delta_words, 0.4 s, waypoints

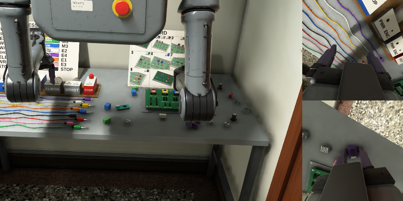R 210 672 1092, 6 100 -7, -79 0 -61, 40. L -442 594 1221, 0 100 0, 76 0 65, 94. Base. Camera 696, 3 47 88, 100 -5 0

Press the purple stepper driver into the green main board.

R right 1 down 3 away 1 tipaway 0 close 22 L right 0
